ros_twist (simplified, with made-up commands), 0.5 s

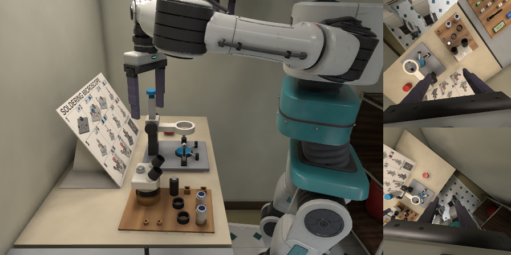R 389 -260 435, 0 0 -100, -67 -74 0, 53. L 500 171 252, 1 1 -100, 21 98 1, 100. Base. Camera 164 805 535, 27 -86 -43, -95 -32 3

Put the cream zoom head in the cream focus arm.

right_twist: {linear: {x: 0.000, y: 0.000, z: 0.000}, angular: {x: 0.00, y: 0.00, z: 0.00}}
right_gripper: {position: 0.053}
left_twist: {linear: {x: -0.066, y: 0.164, z: -0.119}, angular: {x: -0.01, y: 0.00, z: 0.90}}
left_gripper: {position: 0.112}
cmd_vel: {linear: {x: 0.000, y: 0.000}, angular: {z: 0.000}}
